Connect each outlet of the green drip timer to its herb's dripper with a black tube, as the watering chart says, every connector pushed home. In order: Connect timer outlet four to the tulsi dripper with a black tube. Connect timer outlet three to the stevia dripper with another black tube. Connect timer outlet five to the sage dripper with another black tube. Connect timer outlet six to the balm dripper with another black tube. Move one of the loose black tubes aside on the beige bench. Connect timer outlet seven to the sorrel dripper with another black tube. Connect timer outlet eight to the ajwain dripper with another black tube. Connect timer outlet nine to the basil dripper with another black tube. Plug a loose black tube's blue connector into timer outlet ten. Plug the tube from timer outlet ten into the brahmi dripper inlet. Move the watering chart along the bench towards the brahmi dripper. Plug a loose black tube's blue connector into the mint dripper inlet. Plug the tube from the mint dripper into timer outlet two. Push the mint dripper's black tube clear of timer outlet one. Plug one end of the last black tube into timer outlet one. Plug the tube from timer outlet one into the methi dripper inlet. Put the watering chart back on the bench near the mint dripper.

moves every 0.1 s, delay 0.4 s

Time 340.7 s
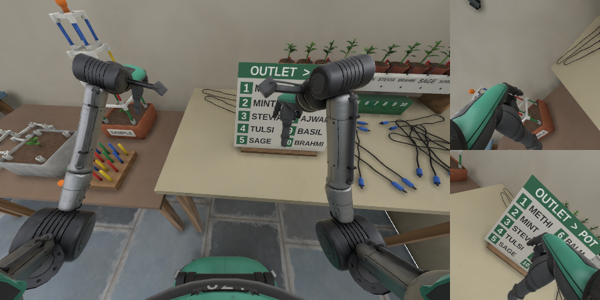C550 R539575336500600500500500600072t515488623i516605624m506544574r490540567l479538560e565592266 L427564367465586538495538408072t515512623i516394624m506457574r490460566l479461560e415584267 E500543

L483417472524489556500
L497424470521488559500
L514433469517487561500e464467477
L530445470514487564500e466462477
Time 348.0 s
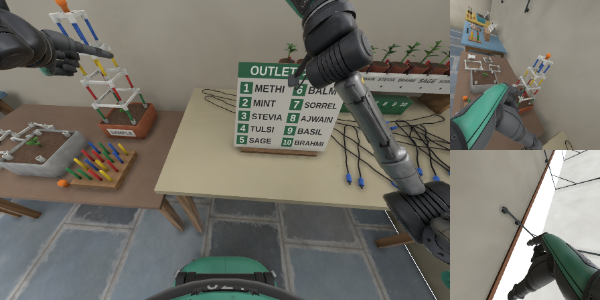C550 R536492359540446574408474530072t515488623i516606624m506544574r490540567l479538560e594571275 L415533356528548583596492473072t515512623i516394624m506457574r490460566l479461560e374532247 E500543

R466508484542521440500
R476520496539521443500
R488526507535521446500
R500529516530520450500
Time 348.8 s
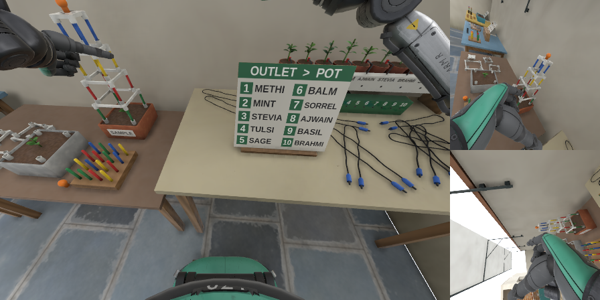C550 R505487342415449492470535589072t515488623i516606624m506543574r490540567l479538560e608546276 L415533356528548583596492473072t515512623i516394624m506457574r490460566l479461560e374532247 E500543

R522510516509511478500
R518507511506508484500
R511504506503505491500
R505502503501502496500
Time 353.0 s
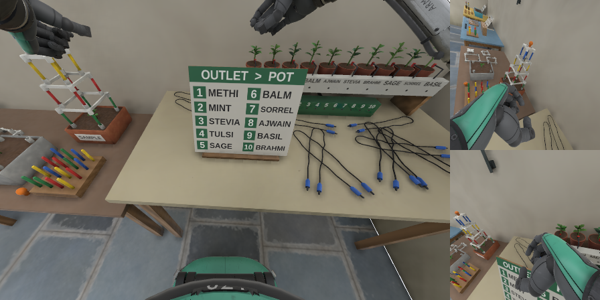C550 R516526368425566490490505599015t517526606i517568608m506543574r490540566l479539559e600532287 L419523353529554579596487474014t518474606i517433608m506456574r490460566l478460560e376530253 E500543

B513426495
B514426495
B514426495
B513426495
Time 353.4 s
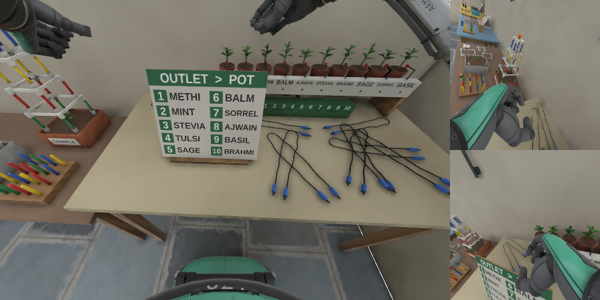C550 R516526368425566490490505599015t517526606i517568608m506543574r490540566l479539559e599532287 L419523353529554579596487474014t518474606i517433608m506456574r490460566l478460560e376530253 E500543

B513427495
B513429495
B512432495
B512435496
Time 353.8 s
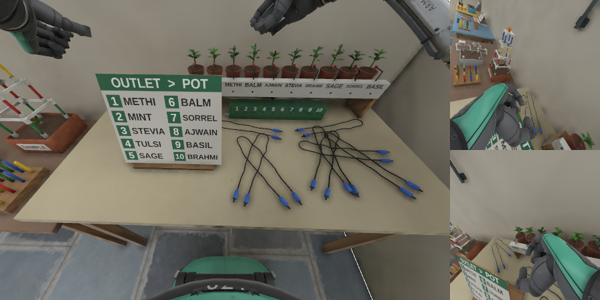C550 R516526368425566490490505599015t517526606i517568608m506543574r490540566l479539559e599532287 L419523353529554579596487474014t518474606i517433608m506456574r490460566l478460560e376530253 E500543

B512438496
B511442496
B509446496
B509451497
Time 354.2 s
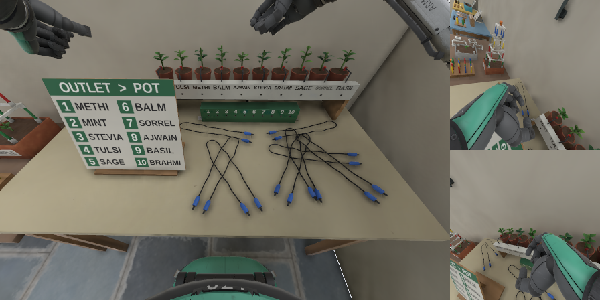C550 R516526368425566490490505599015t517526606i517568608m506543574r490540566l479539559e599532287 L419523353529554579596487474014t518474606i517433608m506456574r490460566l478460560e375530253 E500543

B508456497
R498499500 B507462497
B506468498
B505474498
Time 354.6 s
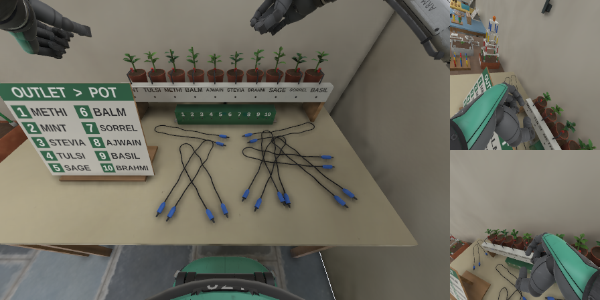C550 R516526368425565489490505599015t517526606i517568608m506543574r490540566l479539559e599532286 L419523353529554579596487474014t518474606i517433608m506456574r490460566l478460560e375530253 E500543

B504480498
B502486499
B501493500
hold
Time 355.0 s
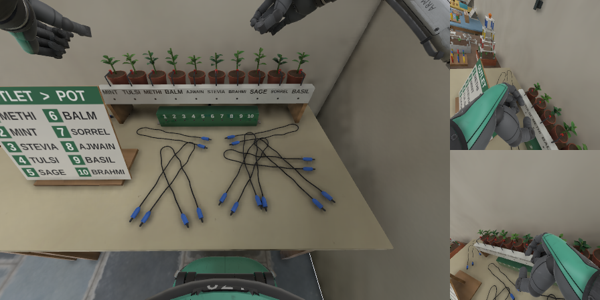C550 R516526368425565490490505599015t517526606i517568608m506543574r490540566l479539559e598532287 L419523353529554579596488474014t518474606i517433608m506456574r490460566l478460560e375530253 E500543

hold
hold
hold
hold
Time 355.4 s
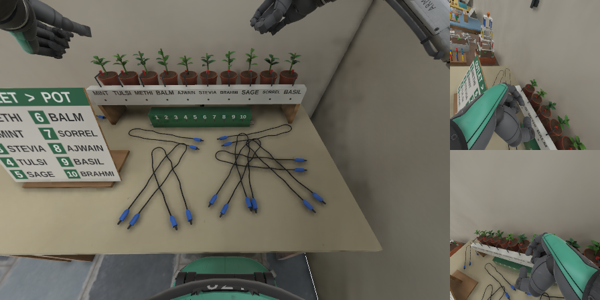C550 R516526368425565489490505599015t517526606i517568608m506543574r490540566l479539559e598532287 L419523353529554579596488474014t518474606i517433608m506456574r490460566l478460560e375530253 E500543

hold
hold
L499501499
R499500497499500499500 L499505497498499499500
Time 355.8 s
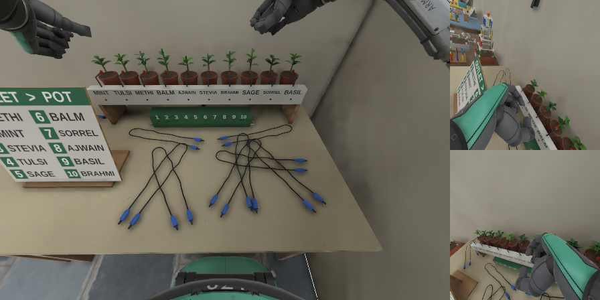C550 R516526368425566490490505599015t517526606i517568608m506543574r490540566l479539559e599532287 L419523353529554579596487474014t518474606i517433608m506456574r490460566l478460560e376530253 E500543

R499500493497501497500 L499511493495499497500
R499501486495502494500 L498519487490497494500
R497502481494503492500 L496527481487495492500
R496502478493505492500 L497531479485493492500
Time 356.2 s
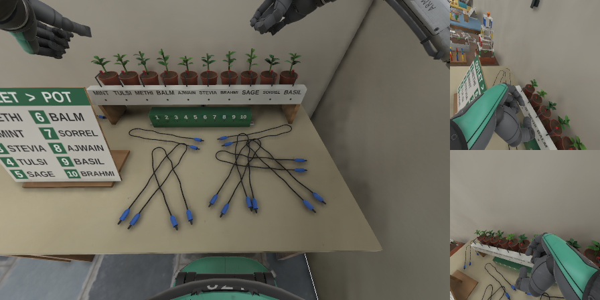C550 R516526368425566490490505599015t517526606i517568608m506543574r490540566l479539559e599532287 L419523353529554579596487474014t518474606i517433608m506456574r490460566l478460560e376530253 E500543

R496503477492506492500 L498532479485492491500
R497504478491507491500 L499530479486491490500
R497505479491507491500 L499528480487490490500
R496505479491508492500 L501527480488489491500
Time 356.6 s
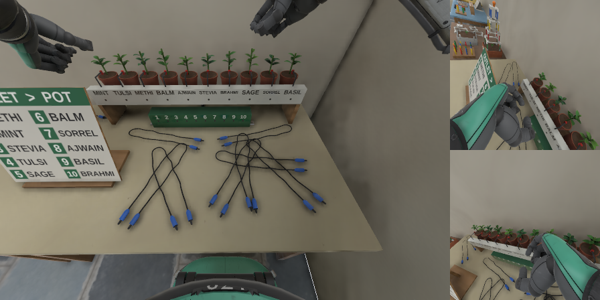C550 R515527363430570488494511599015t517526606i517568608m506543574r490540566l479539559e600530286 L418531348530561573595477480014t518474606i517433608m506456574r490460566l478460560e375530250 E500543

R496505478491509493500 L502526481489487491500
R497506479491510494500 L502524481490486490500
R497507480492510494500 L503522482492485490500
R497507481492510495500 L504520483493484491500
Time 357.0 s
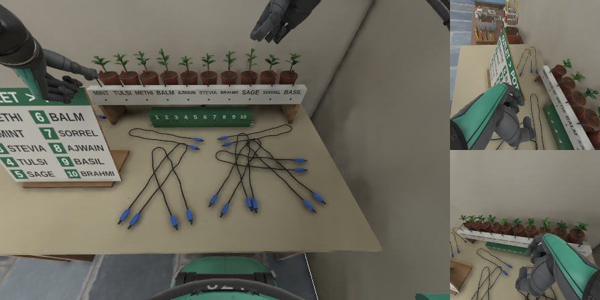C550 R515528354437577486506523597015t517526606i517568608m506543574r490540566l479539559e600525286 L417545339530570564592461498014t518474606i517433608m506456574r490460566l478460560e374531248 E500543

R497507481491511496500 L505519484494484492500
R498508482491511496500 L505517485495484492500
R498508483492511496500 L505516485496483493500
R498507483493512497500 L506515486497483493500
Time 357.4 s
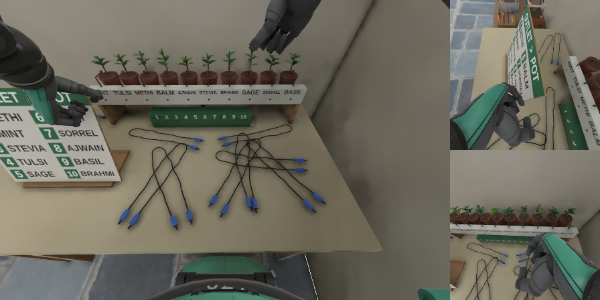C550 R514531345442580486523533592015t517526606i517568608m506543574r490540566l479539559e600522286 L418555331528574560584450522014t518474606i517433608m506456574r490460566l478460560e374532247 E500543

R498508483493512498500 L507514487497482493500
R498508484493512499500 L507513488498482494500
R498508485493512499500 L507512488498482495500
R498509485494512499500 L507511489499482495500
